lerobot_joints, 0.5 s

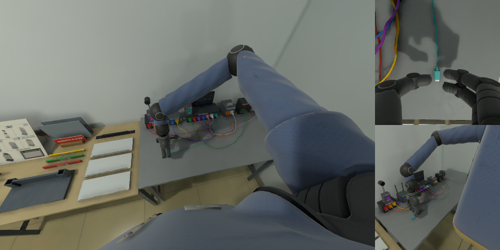R joints 89 15 -118 113 -62 -12 7, 572 35 828, 0 3 -100, -100 4 0, 22, tips 0 -23 158, 15 21 160, -15 22 160. Torso joints 801. Base. Head -12 50. Camera 133 -19 1612, 62 -13 -77, -21 -98 0
{"j1.pos": 88.8, "j2.pos": 15.4, "j3.pos": -118.1, "j4.pos": 112.8, "j5.pos": -62.4, "j6.pos": -12.1, "j7.pos": 7.1, "grip.pos": 15, "thumb_x.pos": 0.0, "thumb_y.pos": -23.2, "thumb_z.pos": 158.5, "index_x.pos": 15.2, "index_y.pos": 21.2, "index_z.pos": 160.0, "middle_x.pos": -15.2, "middle_y.pos": 21.7, "middle_z.pos": 160.2, "t1.pos": 801.4, "forward.pos": 0.0, "left.pos": 0.0, "turn_left.pos": 0.0, "pan.pos": -12.1, "tilt.pos": 50.1}

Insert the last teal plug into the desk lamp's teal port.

{"j1.pos": 88.6, "j2.pos": 15.3, "j3.pos": -118.2, "j4.pos": 112.5, "j5.pos": -62.2, "j6.pos": -12.1, "j7.pos": 6.5, "grip.pos": 15, "thumb_x.pos": 0.0, "thumb_y.pos": -23.1, "thumb_z.pos": 158.5, "index_x.pos": 15.2, "index_y.pos": 21.1, "index_z.pos": 160.1, "middle_x.pos": -15.2, "middle_y.pos": 22.6, "middle_z.pos": 160.6, "t1.pos": 801.3, "forward.pos": 0.0, "left.pos": 0.0, "turn_left.pos": 0.0, "pan.pos": -12.0, "tilt.pos": 50.1}
